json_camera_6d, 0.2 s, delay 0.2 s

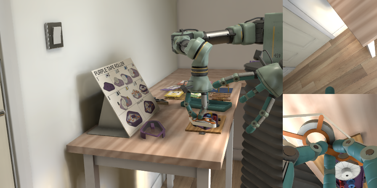R 213 76 1202, 3 97 24, -26 -22 94, 9, tips 0 -12 145, 12 6 146, -11 6 146. L 262 27 886, -68 57 46, 48 -14 87, 142, tips 0 82 147, 71 -41 147, -71 -41 147. Base. Camera 441, -4 -97 -23
{"right": {"position": [0.213, 0.076, 1.202], "rotation": [-0.965, 0.089, -0.247, -0.261, -0.221, 0.940], "gripper": 0.009, "thumb": [0.000, -0.012, 0.145], "index": [0.012, 0.006, 0.146], "middle": [-0.011, 0.006, 0.146]}, "left": {"position": [0.262, 0.027, 0.886], "rotation": [-0.561, -0.808, 0.180, 0.475, -0.137, 0.869], "gripper": 0.142, "thumb": [0.000, 0.082, 0.147], "index": [0.071, -0.041, 0.147], "middle": [-0.071, -0.041, 0.147]}, "base": [0.000, 0.000, 0.000]}

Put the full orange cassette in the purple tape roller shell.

{"right": {"position": [0.247, 0.058, 1.276], "rotation": [-0.982, -0.016, 0.187, 0.185, -0.254, 0.949], "gripper": 0.000, "thumb": [0.000, -0.001, 0.140], "index": [-0.005, -0.002, 0.136], "middle": [0.005, -0.002, 0.136]}, "left": {"position": [0.262, 0.026, 0.886], "rotation": [-0.561, -0.808, 0.181, 0.475, -0.136, 0.869], "gripper": 0.142, "thumb": [0.000, 0.082, 0.147], "index": [0.071, -0.041, 0.147], "middle": [-0.071, -0.041, 0.147]}, "base": [0.000, 0.000, 0.000]}
